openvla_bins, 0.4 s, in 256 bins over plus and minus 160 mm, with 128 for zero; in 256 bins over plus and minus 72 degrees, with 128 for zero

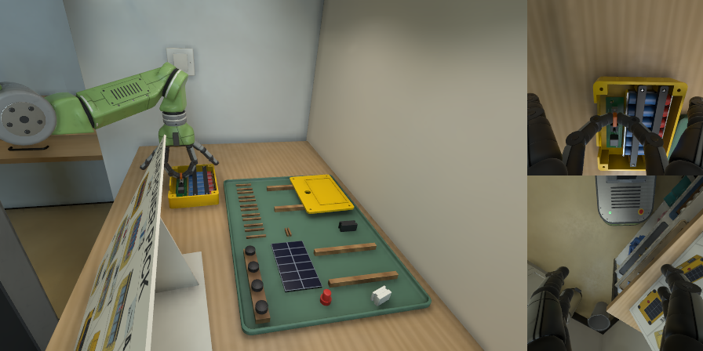R -396 185 195, -5 87 49, 63 -36 69, 126, tips 18 -74 147, 18 74 147, -18 74 147, -18 -74 147. L -239 -11 822, -4 87 50, 97 -8 21, 126, tips 18 102 129, 18 -104 128, -18 -8 144, -18 8 144. Base. Camera 1237, 5 -87 -49

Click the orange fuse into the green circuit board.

128 128 128 128 128 128 255 128 128 128 128 128 128 128 128 128 128 128 128 128 131 130 128 128 128 255 128 128 128 128 128 128 128 128 128 128 128 128 128 128 128
